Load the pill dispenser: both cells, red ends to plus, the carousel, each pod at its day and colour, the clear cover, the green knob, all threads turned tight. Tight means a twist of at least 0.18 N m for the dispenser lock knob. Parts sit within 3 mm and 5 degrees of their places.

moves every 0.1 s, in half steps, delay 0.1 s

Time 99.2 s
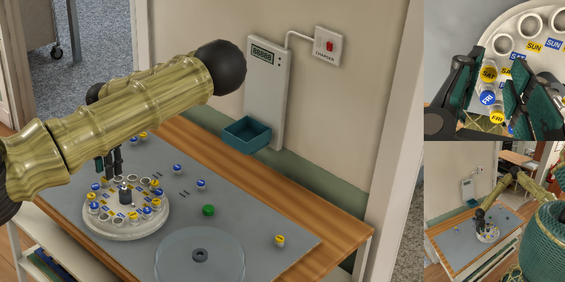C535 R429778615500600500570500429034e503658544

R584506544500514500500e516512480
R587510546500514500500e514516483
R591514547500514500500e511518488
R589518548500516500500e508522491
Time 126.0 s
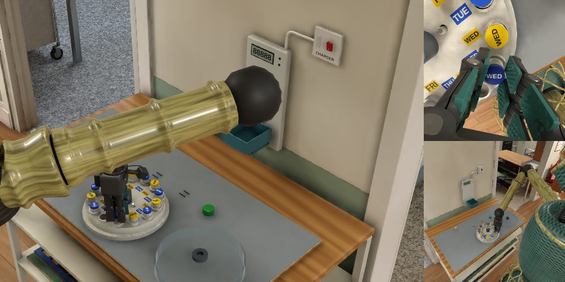C535 R439784573500600500490500401021e518657514

hold
hold
hold
R497496501
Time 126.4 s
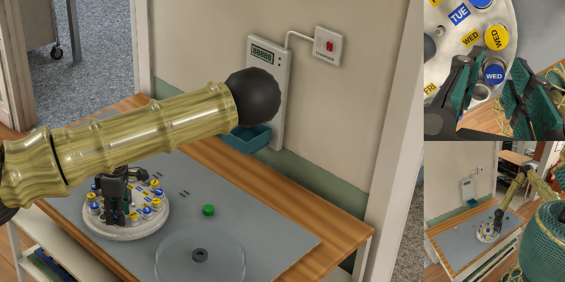C535 R439785573500600500490500401034e518658515

R497484501e499496494
R499470502e501484488
R501454510e498470489
R500442524e493460496
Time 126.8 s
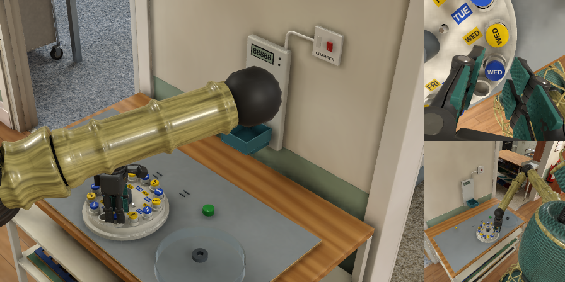C535 R439782573500600500490500401034e518656513

R501446544498502499500e489464509
R504454565498504499500e482472527
R507472587500506500500e477486545
R506484605500506500500e475494558
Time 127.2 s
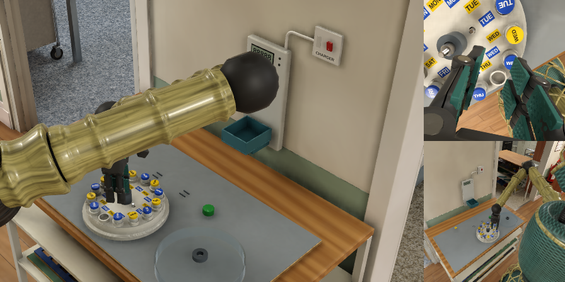C535 R439771582500600500488500401034e516649515

R507496615500508500500e474510567
R506502620500508500500e469514571
R508510621502508501500e469524571
R507518618503508499500e466528571
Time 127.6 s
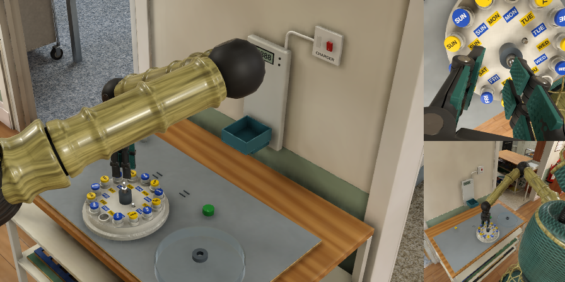C535 R441769606500600499483499401034e510649529

R508524617503508499500e463534574
R508530617501508498500e462542571
R508530617501508498500e456544572
R507532618503508499500e452542571
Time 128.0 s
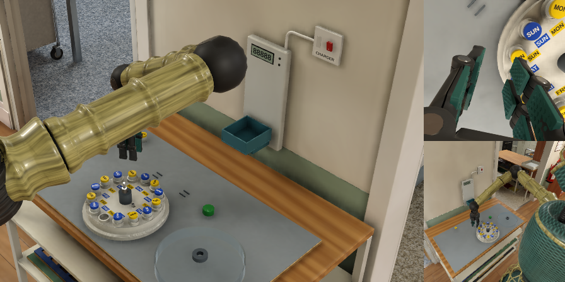C535 R443774632500600499477499403034e502657545

R508530617503508499500e453550567
R508530617503508499500e447554568
R509532612503508499500e442550565
R509530605502506497500e441550559
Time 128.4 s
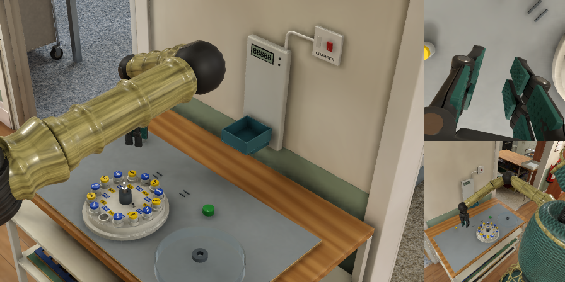C535 R444780657499600499471499404034e491668560

R507524589502504497500
R505520571
R505516554
R504510537
